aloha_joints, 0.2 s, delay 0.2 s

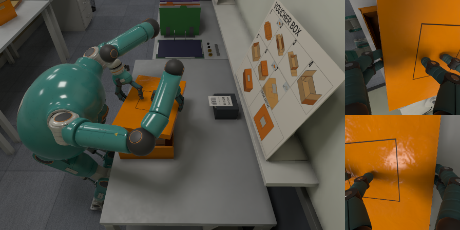R joints 124 52 -58 95 -66 99 -91, 473 -29 148, -15 23 -96, 96 -19 -20, 113, tips 0 -66 145, 12 64 147, -12 65 147. L joints 143 45 -60 133 -72 97 110, 312 7 151, 30 -6 -95, 93 -22 30, 71, tips 0 45 145, 12 -43 146, -12 -43 146. Torso joints 304. Base. Camera 516 -806 871, -2 70 -72, 100 1 -1
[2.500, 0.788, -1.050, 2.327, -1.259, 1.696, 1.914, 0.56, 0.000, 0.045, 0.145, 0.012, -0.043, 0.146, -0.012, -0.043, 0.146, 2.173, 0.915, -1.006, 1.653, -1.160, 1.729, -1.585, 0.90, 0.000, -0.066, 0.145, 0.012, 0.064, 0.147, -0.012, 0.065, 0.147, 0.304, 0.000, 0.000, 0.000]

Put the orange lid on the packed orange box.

[2.607, 0.523, -1.162, 2.135, -1.301, 1.692, 2.200, 0.44, 0.000, 0.045, 0.145, 0.012, -0.032, 0.146, -0.012, -0.032, 0.146, 2.111, 0.979, -0.965, 1.718, -1.118, 1.798, -1.806, 0.78, 0.000, -0.066, 0.145, 0.012, 0.053, 0.149, -0.012, 0.050, 0.150, 0.304, 0.000, 0.000, 0.000]
